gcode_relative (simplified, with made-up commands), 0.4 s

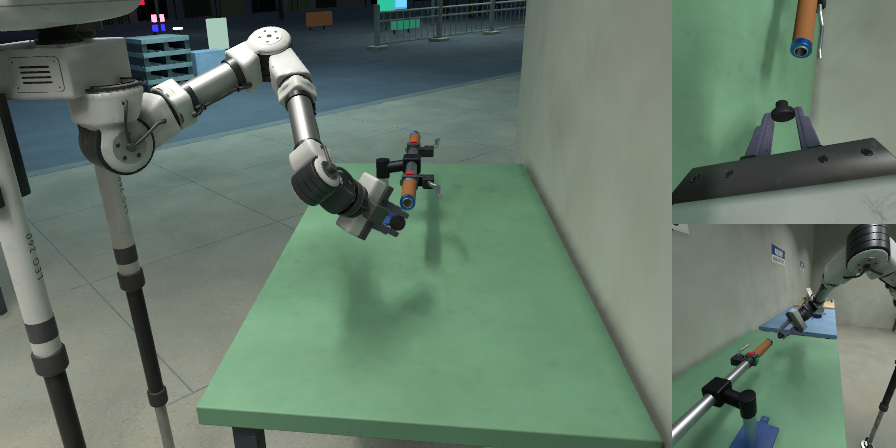R 740 94 150, 58 58 -56, 48 31 82, 30. Base. Camera 794 -946 578, -15 91 -38, 99 15 -4

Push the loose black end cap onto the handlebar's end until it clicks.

G91 G1 X10.8 Y39.5 Z3.8 A14.6 B0.5 C-5.6 S0.0
